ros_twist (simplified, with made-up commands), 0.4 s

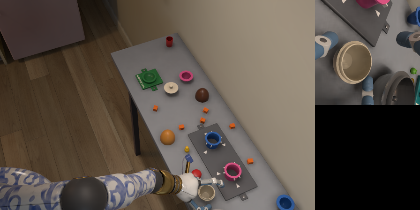R 709 -2 47, 79 -6 -61, 23 -89 39, 84, tips 0 -50 146, 43 25 147, -43 25 147. Base. Camera 429 -417 1181, 14 57 -81, 97 -23 0

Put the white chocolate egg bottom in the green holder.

twist: {linear: {x: 0.000, y: 0.000, z: 0.000}, angular: {x: 0.00, y: 0.00, z: 0.00}}
gripper: {position: 0.068}
thumb: {thumb_x: 0.000, thumb_y: 0.017, thumb_z: 0.001}
index: {index_x: -0.015, index_y: -0.009, index_z: 0.002}
middle: {middle_x: 0.015, middle_y: -0.009, middle_z: 0.002}
cmd_vel: {linear: {x: 0.000, y: 0.000}, angular: {z: 0.000}}
